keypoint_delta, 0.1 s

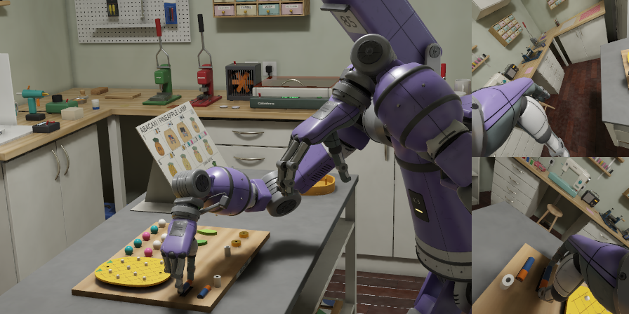R -141 670 1436, 0 100 0, -32 0 -95, 30, tips 15 14 124, 15 74 126, 6 44 64, -10 42 56. L 117 349 1125, 0 100 0, 93 0 37, 96, tips 15 12 123, 21 -106 124, 4 -106 125, -13 -107 122. Base. Camera 1569, -1 26 97, 100 4 0

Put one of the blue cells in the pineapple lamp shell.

R501460508495500487503500517t501509499i501490499m500500500r500499501 L500500500 B500500500
